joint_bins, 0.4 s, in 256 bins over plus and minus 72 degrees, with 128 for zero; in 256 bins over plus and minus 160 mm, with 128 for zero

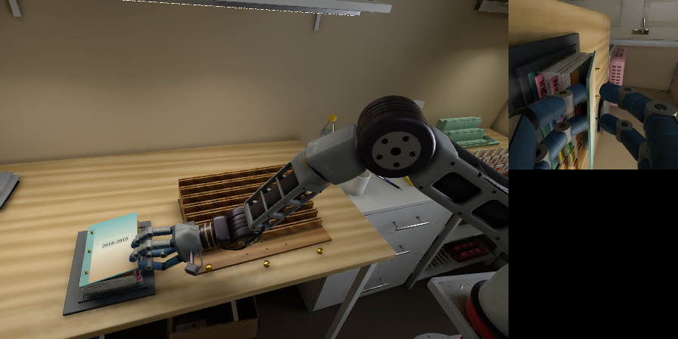R joints 25 59 90 144 48 -165, 1090 -245 883, 96 4 -26, 26 6 96, 12, tips 19 -14 146, 18 14 147, -18 14 147, -18 -14 147. Torso joints 387. Base. Camera 950 209 1458, -19 -79 -58, -98 16 10

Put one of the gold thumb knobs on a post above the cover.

132 114 147 125 124 139 57 128 121 128 128 135 128 128 135 128 128 121 129 128 128 128 128
